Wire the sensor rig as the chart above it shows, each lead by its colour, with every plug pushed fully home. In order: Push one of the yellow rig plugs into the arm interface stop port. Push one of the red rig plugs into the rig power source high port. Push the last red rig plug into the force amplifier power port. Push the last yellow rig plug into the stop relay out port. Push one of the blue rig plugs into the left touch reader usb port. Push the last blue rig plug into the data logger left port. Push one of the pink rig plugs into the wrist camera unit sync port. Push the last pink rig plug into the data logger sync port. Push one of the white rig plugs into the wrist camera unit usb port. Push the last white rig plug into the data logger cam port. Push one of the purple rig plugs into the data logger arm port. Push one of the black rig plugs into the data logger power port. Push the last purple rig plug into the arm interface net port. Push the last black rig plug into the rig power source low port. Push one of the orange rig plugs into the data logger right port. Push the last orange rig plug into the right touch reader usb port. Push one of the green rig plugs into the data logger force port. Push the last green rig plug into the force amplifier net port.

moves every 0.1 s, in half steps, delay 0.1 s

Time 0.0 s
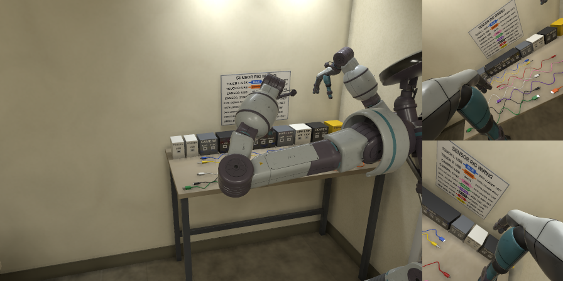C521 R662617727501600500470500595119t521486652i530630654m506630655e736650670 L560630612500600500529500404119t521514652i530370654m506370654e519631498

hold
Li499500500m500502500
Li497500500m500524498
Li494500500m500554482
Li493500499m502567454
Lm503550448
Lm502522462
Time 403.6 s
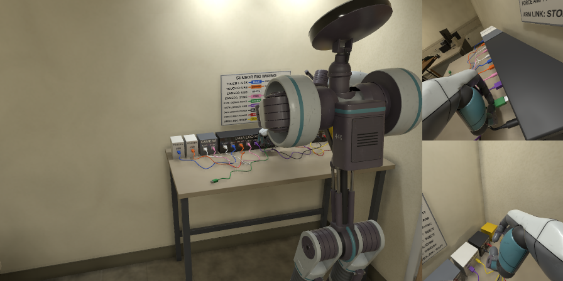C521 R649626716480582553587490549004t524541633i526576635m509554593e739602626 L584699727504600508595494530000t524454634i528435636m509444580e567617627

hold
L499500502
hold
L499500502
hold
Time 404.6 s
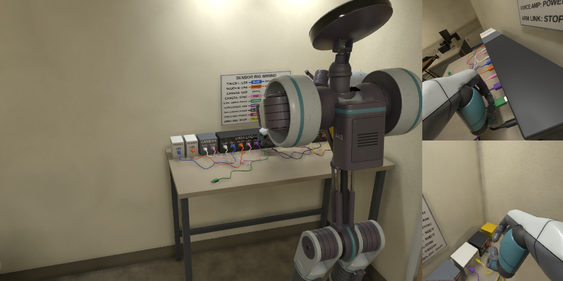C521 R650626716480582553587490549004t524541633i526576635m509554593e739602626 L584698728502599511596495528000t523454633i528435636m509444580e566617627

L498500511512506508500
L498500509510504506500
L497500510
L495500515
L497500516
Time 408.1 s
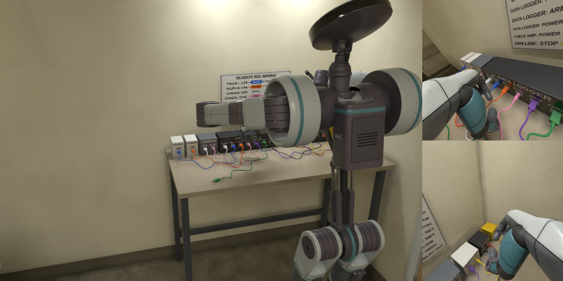C521 R649626716480582553587490549011t524536633i526580636m509554593e739602626 L555684709508597521594499467010t524464633i526421636m509446593e495611610

L430494471501538498500e407478430
L430490468501538498500e411476426
L431490464500538497500e413476420
L432494460500538497500e419478417
L433494458503538497500e424478413
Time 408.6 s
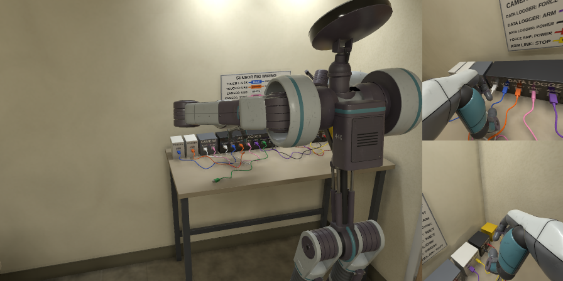C521 R649626716480582553587490549011t524536633i526580636m509554593e739602626 L537682701515597518578500437010t524464633i526421636m509446593e472605593

L432492460503538497500
L432492460501538498500
L432492460500538497500
L436492461500538497500e450472420
L438492465500534497500e458470427
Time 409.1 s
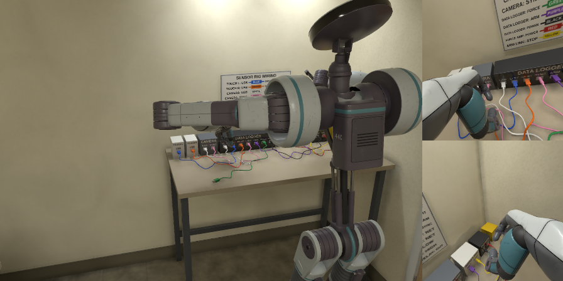C521 R649626716480582553587490549011t524536633i526580636m509554593e739602626 L521681690521597513552500415010t524464633i526421636m509446593e455600571

L445492469500530497500e467476437
L454494474500526497500e476480448
R487508494500496500500 L469496484500518497500
R466518481498488499500 L487498494
R444534470496480499500
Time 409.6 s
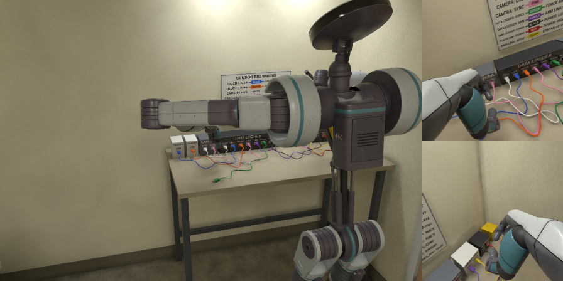C521 R648626715479582553586490549011t524536633i526580636m509554593e739602626 L508678682524597508529500404010t524464633i526421636m509446593e448594556

R429540463494474498500e489512509
R419544456494470498500e485512511 L499498502
R413546451495468496500e481516513
R411546450495466496500e478520513
R413548451494466498500e475522513
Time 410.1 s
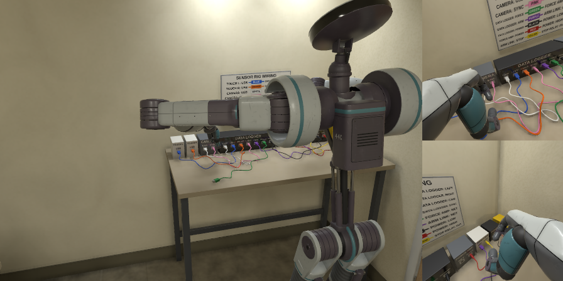C521 R630636705470585544573490568011t524536633i526580636m509554593e735606628 L508679682525597507529500404010t524464633i526421636m509446593e447594556

R411548453494466498500e471524515
R413546454494466498500e469522515
R411546453494466498500e464522517
R413548451494466495500e462524517
R410548451495466496500e459524517
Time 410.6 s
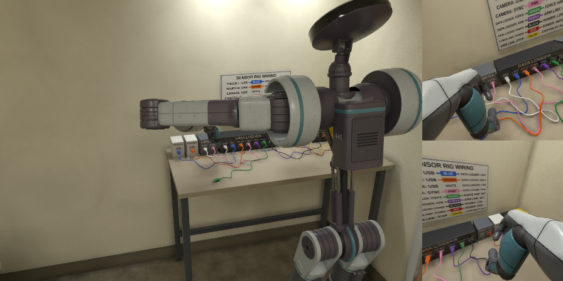C521 R607649692463588529549492587011t524536633i526580636m509554593e727611632 L508678682525597507529500404010t524464633i526421636m509446593e447594556

R411548453494468498500e457522519
R411546453494468498500e455522519
R410544451495466496500e450524521
R407538452497466495500e445520521
R406538450497466495500e441518523
